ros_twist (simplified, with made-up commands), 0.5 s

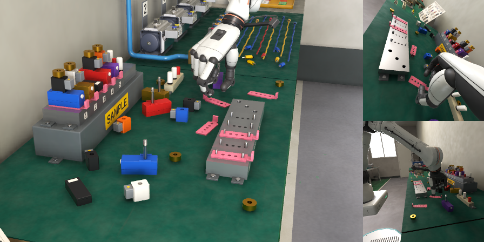R 593 -91 27, 1 2 -100, 47 88 3, 21, tips 24 37 155, 24 96 156, 9 62 105, -14 57 94, -30 55 85. Base. Camera 350 1157 517, 24 -88 -41, -96 -27 2

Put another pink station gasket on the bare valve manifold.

twist: {linear: {x: 0.000, y: 0.002, z: -0.050}, angular: {x: -0.02, y: -0.01, z: 0.00}}
gripper: {position: 0.021}
thumb: {thumb_x: 0.000, thumb_y: 0.000, thumb_z: 0.000}
index: {index_x: 0.000, index_y: 0.000, index_z: 0.000}
middle: {middle_x: 0.000, middle_y: 0.000, middle_z: 0.000}
ring: {ring_x: 0.000, ring_y: 0.000, ring_z: 0.000}
little: {little_x: 0.000, little_y: 0.000, little_z: 0.000}
cmd_vel: {linear: {x: 0.000, y: 0.000}, angular: {z: 0.000}}
